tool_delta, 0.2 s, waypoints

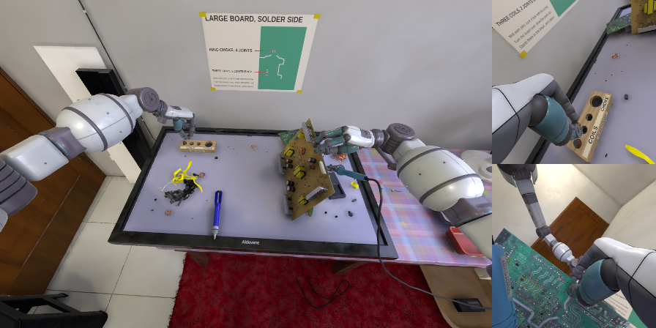R 260 509 466, -80 59 8, -60 -80 -6, 0, tips 21 51 152, 30 69 153, 6 69 153. L -267 621 665, 0 100 -3, -68 -2 -73, 0, tips 21 -43 153, 24 -72 155, 9 -56 79. Base. Head 0 52. Camera 1314, 0 78 62, 100 0 0

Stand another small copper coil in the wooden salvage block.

R500501499499500500500t502521491i500483493m500489493 L497500517500499500499t501493498i501507498m500500501 B500500500
